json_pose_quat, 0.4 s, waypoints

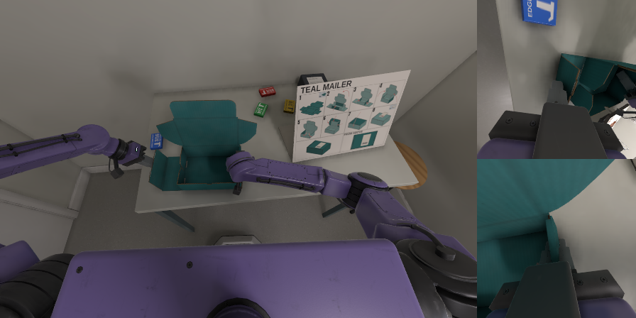R 457 -22 28, 53 -1 -85, 0 -100 1, 14. L 446 308 50, 4 -49 -87, 1 -87 49, 0. Base. Head -2 61. Camera 114 -3 676, 48 -2 -88, -4 -100 0
{"right": {"position": [0.457, -0.022, 0.028], "rotation": [0.003, 0.961, -0.001, 0.278], "gripper": 0.014}, "left": {"position": [0.446, 0.308, 0.050], "rotation": [0.255, 0.967, 0.009, 0.018], "gripper": 0.000}, "base": [0.000, 0.000, 0.000], "head": [-0.038, 1.069]}

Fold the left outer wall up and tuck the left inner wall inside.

{"right": {"position": [0.458, -0.020, 0.024], "rotation": [-0.002, 0.959, 0.001, 0.283], "gripper": 0.008}, "left": {"position": [0.446, 0.262, 0.092], "rotation": [0.170, 0.973, 0.029, 0.152]}, "head": [-0.035, 1.068]}
